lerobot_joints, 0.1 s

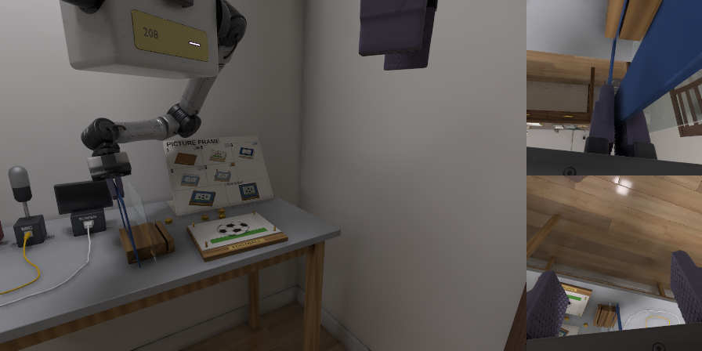R joints 79 37 -76 90 -99 98 -128, 577 -198 444, 0 0 -100, 0 -100 0, 94. L joints -40 10 -84 105 -69 -78 -121, -86 -82 175, 51 -14 -85, 42 90 10, 6. Torso joints 654. Base. Camera 612 -470 398, -51 82 -25, 85 53 0
{"right_j1.pos": 78.9, "right_j2.pos": 36.7, "right_j3.pos": -75.6, "right_j4.pos": 90.4, "right_j5.pos": -98.9, "right_j6.pos": 97.7, "right_j7.pos": -128.0, "right_grip.pos": 100, "left_j1.pos": -40.3, "left_j2.pos": 9.8, "left_j3.pos": -83.8, "left_j4.pos": 105.1, "left_j5.pos": -68.6, "left_j6.pos": -77.9, "left_j7.pos": -121.2, "left_grip.pos": 6, "t1.pos": 654.3, "forward.pos": 0.0, "left.pos": 0.0, "turn_left.pos": 0.0}

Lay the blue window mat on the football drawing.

{"right_j1.pos": 78.9, "right_j2.pos": 36.7, "right_j3.pos": -75.6, "right_j4.pos": 90.4, "right_j5.pos": -98.9, "right_j6.pos": 97.7, "right_j7.pos": -128.0, "right_grip.pos": 100, "left_j1.pos": -40.3, "left_j2.pos": 9.9, "left_j3.pos": -83.8, "left_j4.pos": 105.2, "left_j5.pos": -68.6, "left_j6.pos": -77.8, "left_j7.pos": -121.3, "left_grip.pos": 0, "t1.pos": 654.3, "forward.pos": 0.0, "left.pos": 0.0, "turn_left.pos": 0.0}
